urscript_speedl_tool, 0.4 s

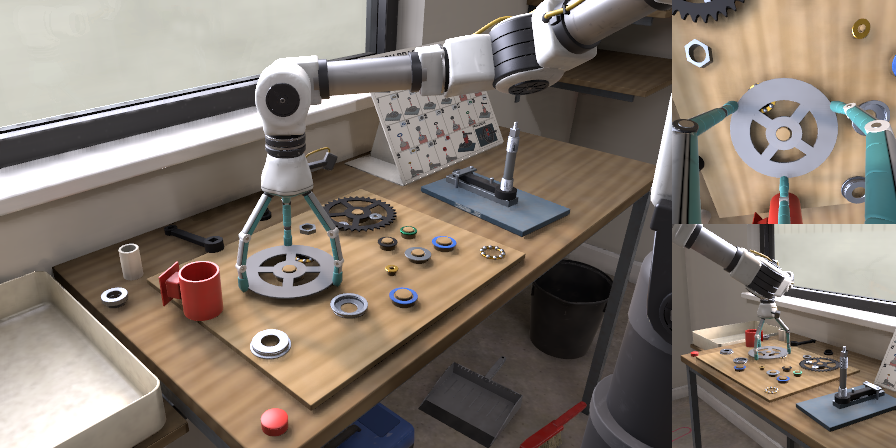R -75 505 817, 0 100 0, 11 0 -99, 154, tips 0 -83 200, 72 42 200, -73 43 200. Base. Camera 532, 0 46 89, 100 0 0

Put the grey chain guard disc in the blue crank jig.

speedl(in_tool([0.012, -0.005, -0.077, 0.00, 0.00, 0.00]), a=5)
rq_move(52)
set_thumb([0.000, 0.000, 0.000])
set_index([0.000, 0.000, 0.000])
set_middle([0.000, 0.000, 0.000])
set_base([0.000, 0.000, 0.000])
